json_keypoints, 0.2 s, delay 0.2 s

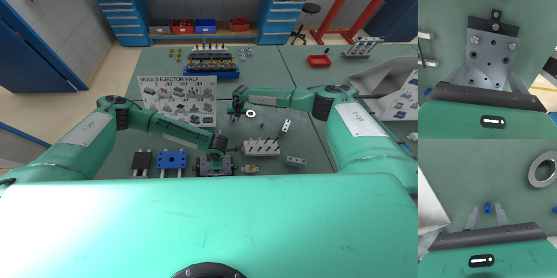R 659 -178 30, 0 1 -100, -1 -100 -1, 36. L 350 -43 72, 0 0 -100, -100 1 0, 96. Base. Head -2 61. Camera 123 -3 749, 48 -1 -88, -3 -100 0
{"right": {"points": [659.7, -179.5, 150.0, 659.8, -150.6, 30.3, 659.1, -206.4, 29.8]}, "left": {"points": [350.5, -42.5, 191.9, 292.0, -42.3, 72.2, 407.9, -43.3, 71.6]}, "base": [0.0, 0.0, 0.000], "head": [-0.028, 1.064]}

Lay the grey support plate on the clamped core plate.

{"right": {"points": [659.6, -179.2, 149.9, 659.6, -162.3, 30.0, 659.2, -194.2, 29.8]}, "left": {"points": [350.6, -42.1, 192.2, 284.9, -41.8, 72.6, 414.9, -42.9, 71.9]}}
